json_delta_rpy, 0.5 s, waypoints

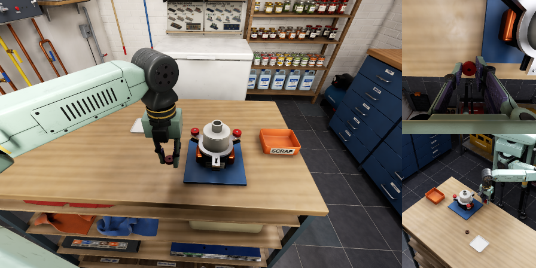R 591 -1 97, 1 0 -100, -23 -97 0, 26. Base. Camera 239 -18 473, 75 -16 -65, -21 -98 0

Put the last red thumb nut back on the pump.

{"arm": {"position": {"x": -17.8, "y": -67.0, "z": 38.1}, "rotation": {"roll": -0.2, "pitch": 0.2, "yaw": 57.5}, "grip": 0.14}, "base": {"forward": 0.1, "left": 0.0, "turn_left": 0.0}}
